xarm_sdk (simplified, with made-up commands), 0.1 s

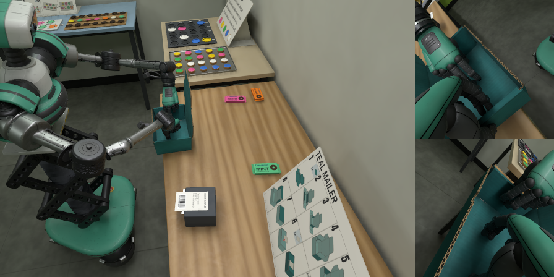R 524 -38 817, 7 0 -100, 7 100 1, 66, tips 15 6 124, 24 87 125, 6 89 125, -10 41 65, -21 40 58. L 530 103 852, 2 16 -99, 11 98 16, 18, tips 15 -24 123, 23 -57 124, 6 -58 123, -10 -41 62, -21 -40 56. Base. Camera 573 -974 1706, 10 71 -70, 99 -16 -3
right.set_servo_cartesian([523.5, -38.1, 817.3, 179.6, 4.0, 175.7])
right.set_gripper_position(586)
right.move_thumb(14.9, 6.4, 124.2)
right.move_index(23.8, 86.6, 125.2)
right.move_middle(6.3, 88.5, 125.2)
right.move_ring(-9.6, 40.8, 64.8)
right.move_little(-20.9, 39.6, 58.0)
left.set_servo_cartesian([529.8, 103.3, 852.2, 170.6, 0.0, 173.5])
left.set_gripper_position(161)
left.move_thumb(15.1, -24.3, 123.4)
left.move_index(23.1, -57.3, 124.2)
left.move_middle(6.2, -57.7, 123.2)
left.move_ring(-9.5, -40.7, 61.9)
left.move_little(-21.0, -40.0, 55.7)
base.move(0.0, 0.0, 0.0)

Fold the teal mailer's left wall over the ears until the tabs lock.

right.set_servo_cartesian([523.3, -40.4, 806.7, 180.9, 3.8, 175.8])
right.set_gripper_position(601)
right.move_thumb(14.7, 6.1, 124.3)
right.move_index(23.9, 88.4, 125.5)
right.move_middle(6.3, 88.7, 125.2)
right.move_ring(-9.6, 40.8, 64.9)
right.move_little(-21.4, 39.7, 57.3)
left.set_servo_cartesian([530.7, 104.7, 846.5, 168.4, 0.0, 173.3])
left.set_gripper_position(23)
left.move_thumb(15.1, -31.8, 123.0)
left.move_index(22.9, -54.4, 123.4)
left.move_middle(6.2, -56.7, 122.9)
left.move_ring(-9.5, -41.1, 59.7)
left.move_little(-21.1, -40.1, 53.6)
base.move(0.0, -0.1, 0.0)
